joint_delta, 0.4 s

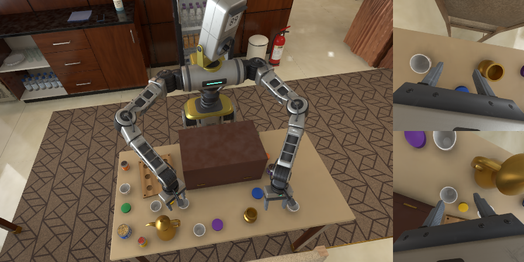R joints 95 42 -119 81 -83 58 2, 523 -259 103, 9 6 -99, 57 -82 0, 69. L joints 88 22 -117 59 -86 53 35, 614 176 86, 26 -2 -97, -8 -100 0, 70. Torso joints 449. Base. Camera 950 -188 1105, -64 7 -77, 16 99 -5

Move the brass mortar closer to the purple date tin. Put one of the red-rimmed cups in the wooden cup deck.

R534430533436506511668500 L476359536365543576449500
